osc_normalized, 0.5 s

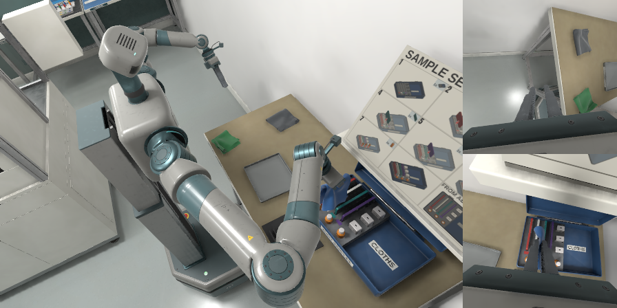R 542 -411 223, 47 -1 -88, 6 -100 5, 8. L 460 469 117, 14 -42 -89, 0 -90 43, 23. Base. Camera 135 -803 1078, 12 63 -77, 90 -40 -18

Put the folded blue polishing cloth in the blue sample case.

[0.009, -0.600, -0.009, -0.087, -0.033, 0.000, 0.93, 0.000, -0.003, 0.001, 0.000, 0.000, 0.000, 0.64, 0.000, 0.000, 0.000]
